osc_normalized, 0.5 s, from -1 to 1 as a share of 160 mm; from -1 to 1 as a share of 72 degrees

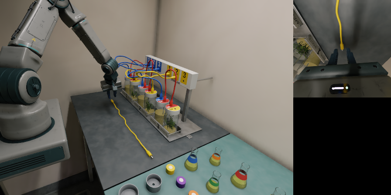R 461 264 62, 14 35 -92, -99 5 -13, 26. Base. Camera 166 -609 495, 48 76 -43, 86 -51 6

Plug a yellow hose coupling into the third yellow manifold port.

[0.040, 0.102, -0.252, 0.005, -0.003, -0.006, 0.52, 0.000, 0.000, 0.000]
